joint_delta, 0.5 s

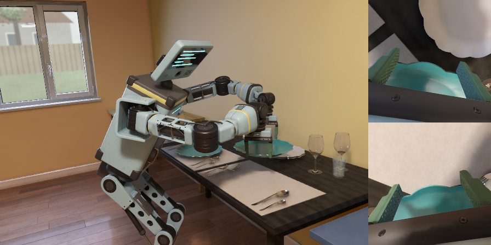R joints 109 26 -73 85 -99 96 155, 576 -119 130, 2 10 -99, -99 15 0, 91. L joints 136 24 -117 71 -65 73 122, 621 168 131, -1 -8 -100, 99 -15 0, 91. Torso joints 362. Base. Camera 554 -1429 566, -23 95 -21, 97 22 -7

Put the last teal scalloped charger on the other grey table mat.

R495507508516507486501499 L497490511507512490507499 B500501500
